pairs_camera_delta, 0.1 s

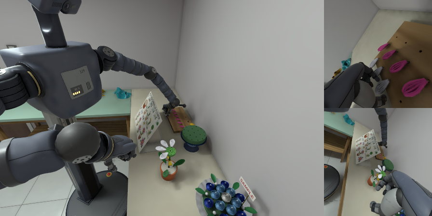R -137 174 460, -5 84 54, 38 -48 79, 17, tips 15 24 124, 16 69 125, 6 43 74, -10 40 66, -21 39 60. L 42 58 1344, -31 82 49, 19 55 -81, 22, tips 15 -21 124, 15 -73 126, 6 -43 74, -10 -40 66, -21 -39 60. Base. Camera 802, 5 -84 -53

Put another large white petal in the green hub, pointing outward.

R: position x=+0 y=+0 z=+0 grip=+1 thumb thumb_x=+0 thumb_y=+0 thumb_z=+0 index index_x=+0 index_y=+0 index_z=+0 middle middle_x=+0 middle_y=+1 middle_z=-1 ring ring_x=+0 ring_y=+0 ring_z=+0 little little_x=+0 little_y=+0 little_z=+0 | L: position x=-1 y=+1 z=+1 rotation rx=+0.1 ry=+0.0 rz=-0.1 grip=-1 thumb thumb_x=+0 thumb_y=+0 thumb_z=+0 index index_x=+0 index_y=+2 index_z=+0 middle middle_x=+0 middle_y=+0 middle_z=+0 ring ring_x=+0 ring_y=+0 ring_z=+0 little little_x=+0 little_y=+0 little_z=+0 | base forward=+0 left=+0 turn_left=+0.0
